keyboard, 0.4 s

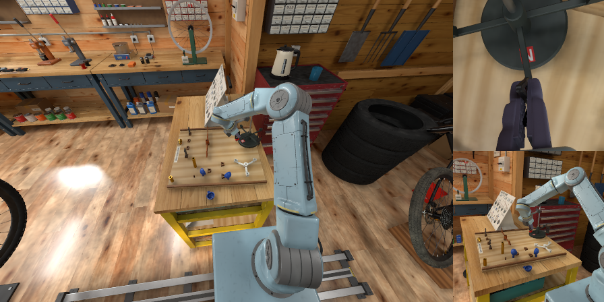R 64 566 632, 45 85 26, 49 1 -87, 4. Base. Camera 661, 0 74 67, 100 0 0

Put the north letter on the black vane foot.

> z15
